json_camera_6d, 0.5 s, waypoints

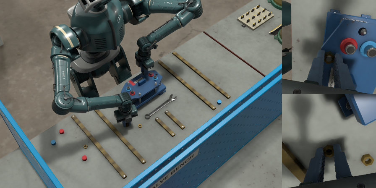R -75 157 1809, 1 61 79, 92 -31 23, 17. L 18 -121 1870, 1 60 80, 58 65 -50, 17. Base. Camera 2364, 0 -61 -80
{"right": {"position": [-0.075, 0.157, 1.809], "rotation": [-0.385, -0.730, 0.565, 0.923, -0.311, 0.227], "gripper": 0.017}, "left": {"position": [0.018, -0.121, 1.870], "rotation": [0.818, -0.463, 0.342, 0.575, 0.650, -0.496], "gripper": 0.017}, "base": [0.000, 0.000, 0.000]}

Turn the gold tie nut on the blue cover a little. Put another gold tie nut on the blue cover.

{"right": {"position": [-0.075, 0.157, 1.809], "rotation": [-0.385, -0.729, 0.565, 0.923, -0.311, 0.227], "gripper": 0.000}, "left": {"position": [0.019, -0.121, 1.869], "rotation": [0.816, -0.465, 0.342, 0.577, 0.649, -0.496], "gripper": 0.032}, "base": [0.000, 0.000, 0.000]}
